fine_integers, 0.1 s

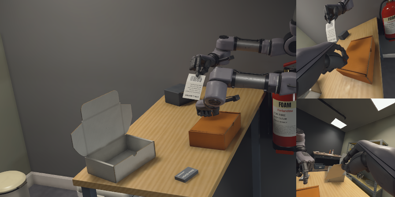R 507 -53 1102, 22 81 -55, 58 34 74, 0, tips 14 40 123, 21 49 125, 5 45 63, -12 43 56, -28 40 51. L 430 149 972, 3 -22 -97, -44 87 -21, 0, tips 32 -78 94, 26 -110 121, 5 -40 64, -11 -38 59, -27 -36 54. Base. Camera 226 1741 1665, 26 -91 -34, -97 -24 -11
50749,-5290,110176,-9779,-24856,-14373,0,1438,3996,12334,2054,4877,12511,500,4479,6280,-1179,4313,5599,-2780,4043,5106,43003,14947,97159,6962,-30178,3526,0,3245,-7838,9410,2646,-11013,12123,500,-4032,6399,-1124,-3763,5857,-2688,-3634,5412,0,0,0

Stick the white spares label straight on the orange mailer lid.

50704,-5274,110155,-9785,-24848,-14379,0,1661,4868,12030,1956,3899,12105,500,4481,6272,-1162,4236,5585,-2748,4002,5061,42960,14972,97144,6932,-30187,3487,0,3254,-7849,9474,2689,-11005,12127,500,-4034,6389,-1136,-3765,5848,-2659,-3642,5404,-4844,-410,237
